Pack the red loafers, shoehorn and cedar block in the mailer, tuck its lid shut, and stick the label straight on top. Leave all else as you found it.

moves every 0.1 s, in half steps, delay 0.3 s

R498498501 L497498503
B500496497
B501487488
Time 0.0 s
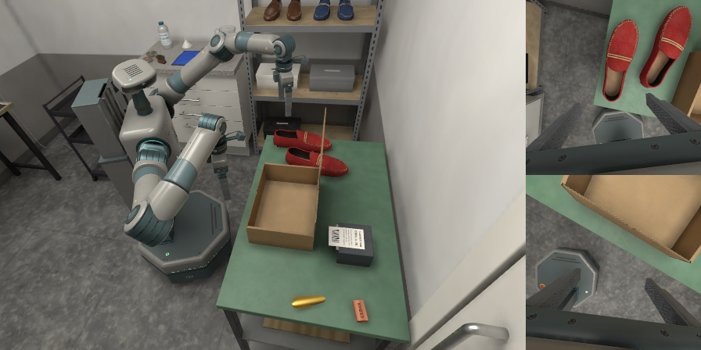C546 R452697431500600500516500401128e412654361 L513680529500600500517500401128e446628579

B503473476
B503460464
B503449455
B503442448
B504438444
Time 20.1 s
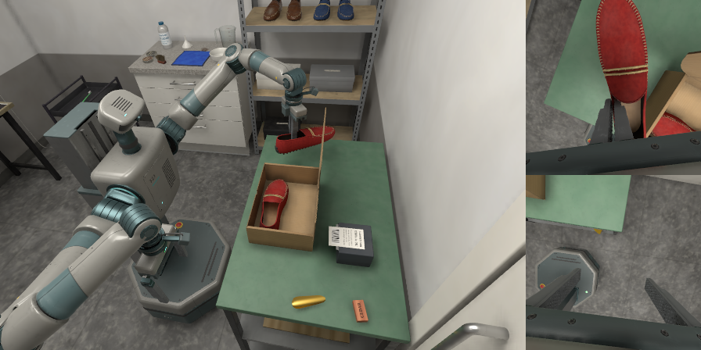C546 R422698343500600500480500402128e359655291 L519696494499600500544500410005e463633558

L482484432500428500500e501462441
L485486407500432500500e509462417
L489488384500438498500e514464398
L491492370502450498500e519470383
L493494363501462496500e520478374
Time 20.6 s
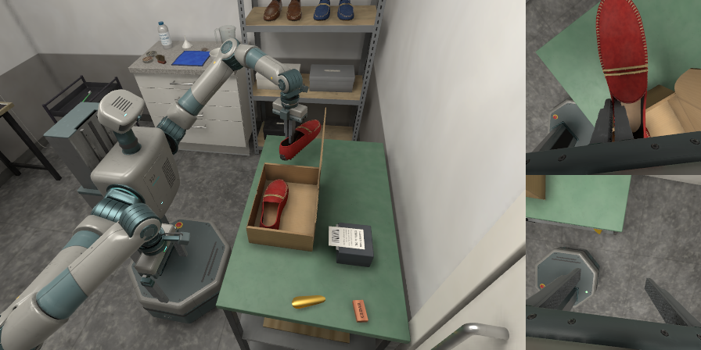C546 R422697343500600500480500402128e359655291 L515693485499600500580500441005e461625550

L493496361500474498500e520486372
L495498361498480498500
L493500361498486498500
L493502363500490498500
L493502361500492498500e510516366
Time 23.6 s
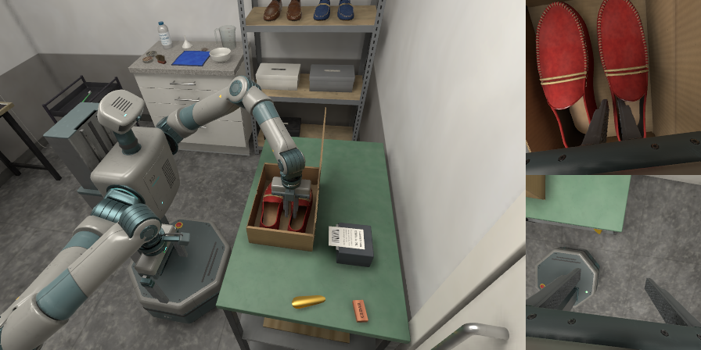C546 R422698343500600500480500402128e359654291 L511723411499600498598500480021e473634487

hold
hold
hold
L497498505
hold
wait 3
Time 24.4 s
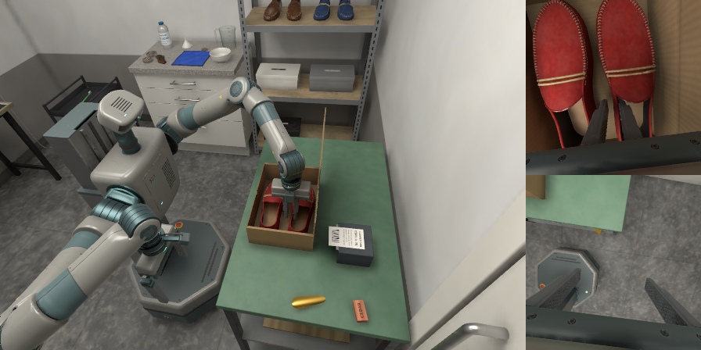C546 R422698343500600500480500402128e359654291 L511724411499600498598500480021e474635486

R546504498499496494460e529498501 L498456502
R592510493500492488460 L499416506
R630516491499488486460 L496386521497504496500
R639518491499486486470 L493388542495512495500
R641516491498486486500e579472518 L489408575490524490500e477442598
R643516490498486486500e579474520 L493434605487534486479
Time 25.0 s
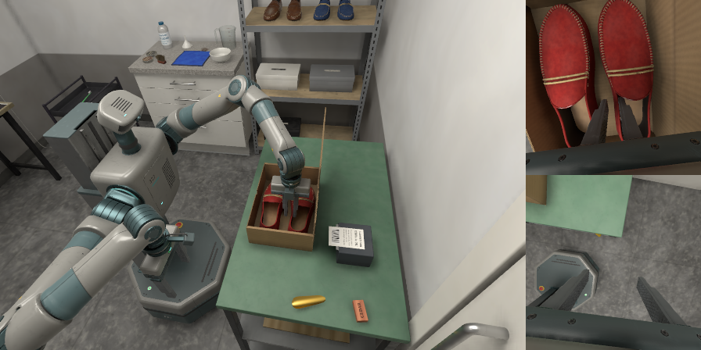C546 R428698342502600500482501402088e363654291 L511719411499600498598500480021e472632487

R643516490498486486500e582476524 L500454624487542484500
R643516490498486486500e584482525 L507464631487546484500
R642516488499486486500e584486527 L513468630487550486500
R642518488499486486500e589490531 L514470632489552486500
R642518488500488488500e591496532 L512472634489552486500
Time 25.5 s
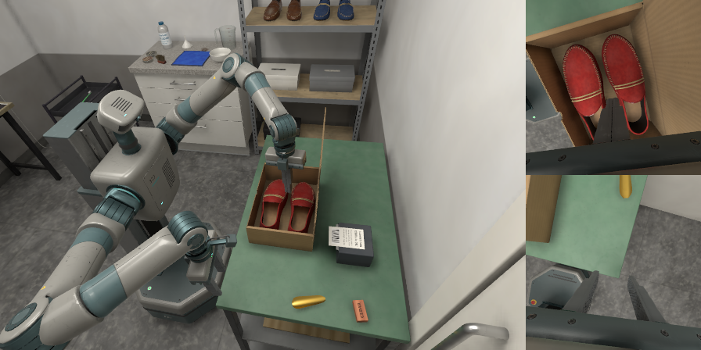C546 R455702340509600500491501400058e379648295 L510702424506600492594492467000e467621509

R642520488497488486500e594502536 L510474634489552486500
R642520488497488486500e592506538 L508476633487552486500
R638524489497488486500e590512538 L508476633487554486500
R620534490497490486500e579520532 L506476631487554484500
R596546493498492488500e565526525 L506476633485554482500
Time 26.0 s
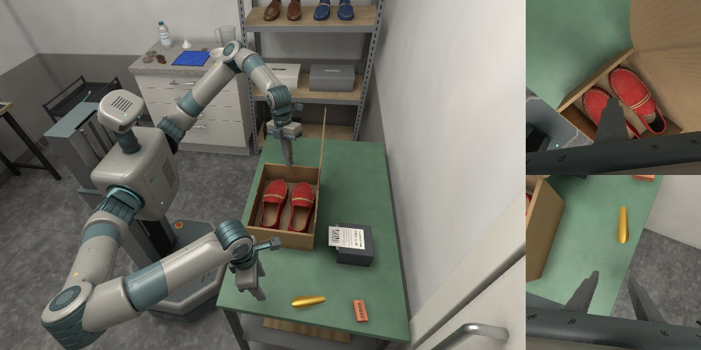C546 R485707337517599502501502400058e398646302 L513695452512597479574478437000e464625544

R560538495 L504474631480554481500
R528520497499496494500 L502474624478552480500
R508504501 L500480587485536484500
L498488545492520491500
hold
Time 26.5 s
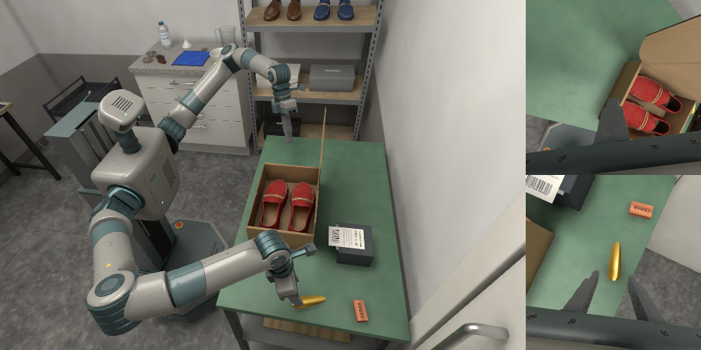C546 R511715335524597502509500400058e413650308 L515690483512592462537461416000e455640575

hold
hold
hold
hold
hold
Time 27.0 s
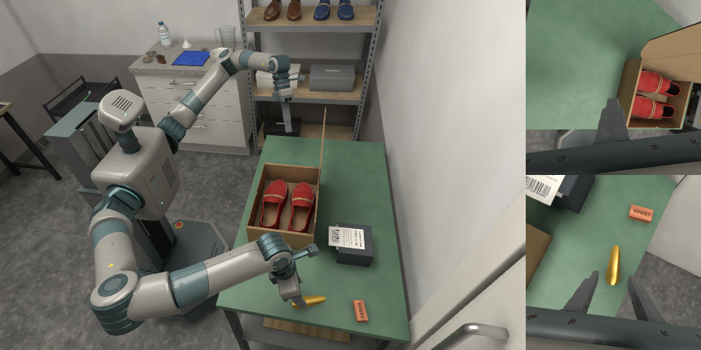C546 R513716335526597502510499401058e414650308 L515687494511588454520453414000e450648584

R496496499 L498498498
R496494499
L498498498
R496496501
hold
hold
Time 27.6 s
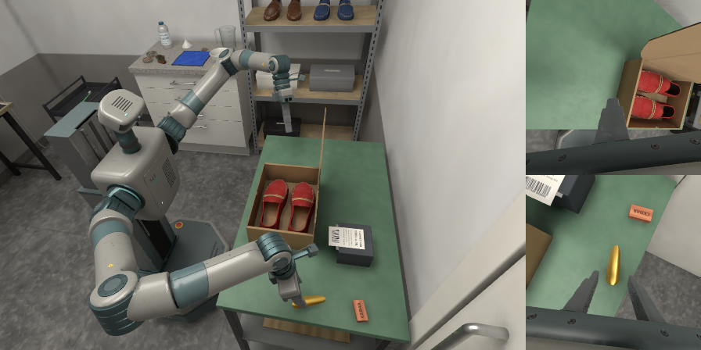C546 R512716335526597502510499401058e413650308 L515687494511588454520453414000e450648584

hold
R502534500500496500500
R504566501500492500500
R504580499
R504564499
R502548500
R502538502e511514502
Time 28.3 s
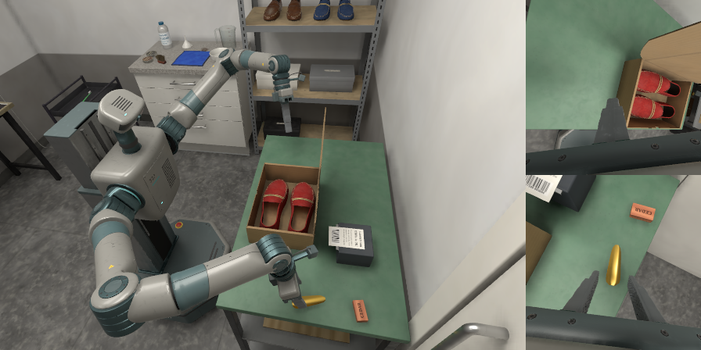C546 R512718335526597502511499401058e414652307 L515687493511588454520453414000e451648584

R502526500
hold
hold
R498498500500500500460
R498498500500500500460
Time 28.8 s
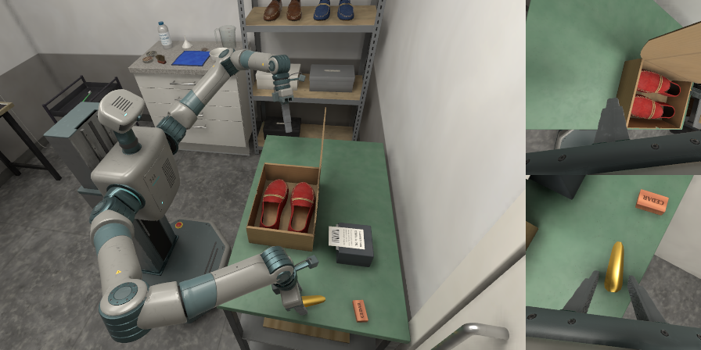C546 R514731335525597503514499401058e416657306 L515687493511588454520453414000e451648584

R498498500500500500460
R498498500500500500490
R498498500500500500490
R498498500500500500490
hold
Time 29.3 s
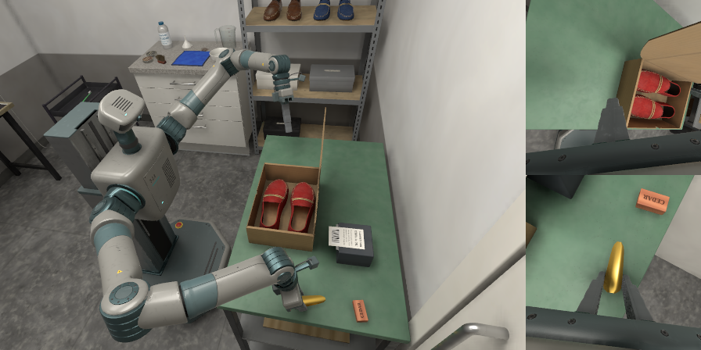C546 R514732335525597503514500401035e416657306 L515687493511588454520453414000e451648584

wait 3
R494474501
R490450502
R482418513500504500500
R471404530500510500500
R460410558500520500500e484444515
R452430584500528500500e492442522
R447446599500532500500e499440529
R448452607500532502500e506442535
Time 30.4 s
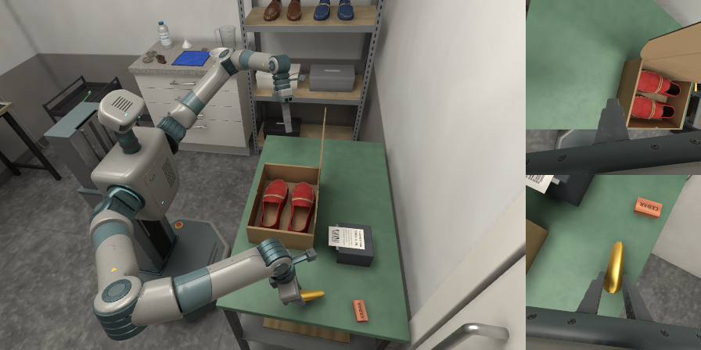C546 R512721337526597502511500401035e414653307 L515687493511588454520453414000e451648584

R455450608502528502500e514442544
R463446610502524502500e521442551
R471446611500518500500e529444558
R480446615500512500500e534446565
R489454618500508500500e541450572
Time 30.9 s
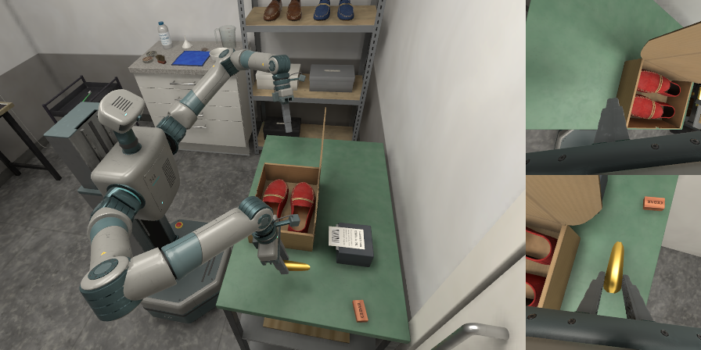C546 R502708356526597497490499401035e412640313 L515687493511588454520453414000e451648584

R498462622e547456579
R502476624e551464582
R504490625e554472584
R506508621e555482581
R506524609e552490574
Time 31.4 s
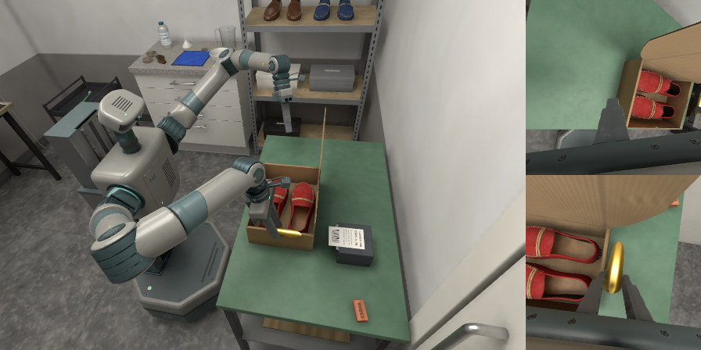C546 R498699378525597494481499402035e419628326 L515687493511588454520453414000e451648584

R503524575
hold
hold
hold
R498498498502500500500
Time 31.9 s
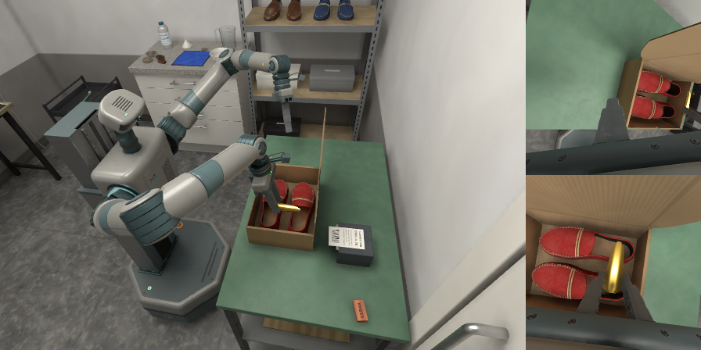C546 R500699404525597494480499402035e430623343 L515687494511588454520453414000e451648584

hold
R496512501
R494538499500498500500
R494556499
R493560497
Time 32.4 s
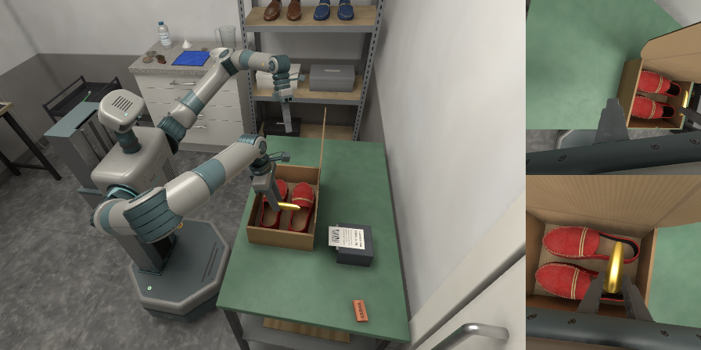C546 R500700406525597495480500402035e430624344 L515687493511588454520453414000e451648584

R496550499
R496540499e512516500 L498498498
R498528498500500500514e509510503
hold
hold
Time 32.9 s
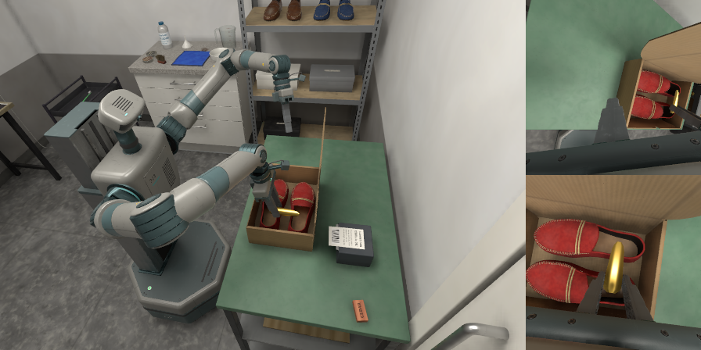C546 R499709407525597495481500402035e433628342 L515688494511588454520453414000e451648584

hold
hold
hold
hold
hold
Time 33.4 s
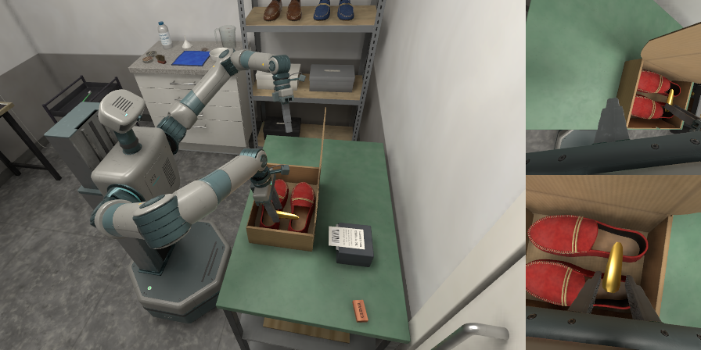C546 R499714407525597495481500402049e434628343 L515688494511588454520453414000e451648584

R500500498
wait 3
R495456493502504500500
R491418483506512499500
R493402461514530498500
R495418438522548496500e447480453
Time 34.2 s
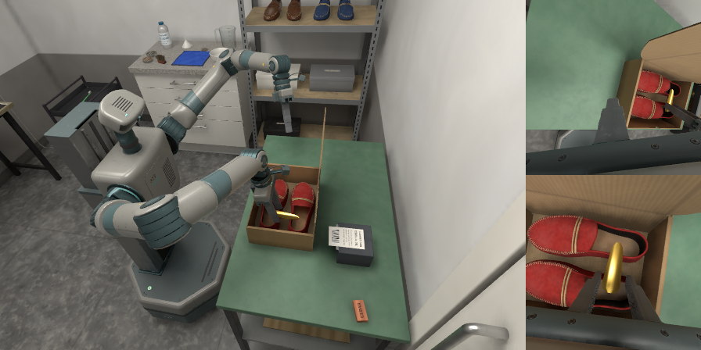C546 R499714406525597495481499402049e434629343 L515688494511588454520453414000e451648584

R498446419526560497500e445492443
R498466413528566497540
R498478413528568497500
R496486411526568497500
R494490412524568498500e450512446
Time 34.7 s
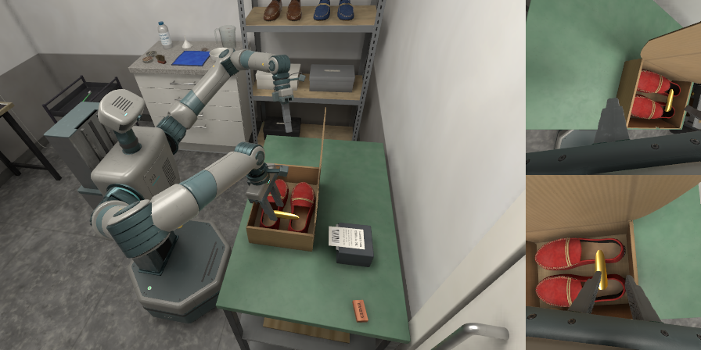C546 R499698396526597500454512412053e424624335 L515687493511588454520453414000e451648584

R494494412524568498500e450512450
R494498414524568500500e453512454
R499500415524568500500e458516457
R503502418524568500500e465516464
R510504421524568498500e470516469
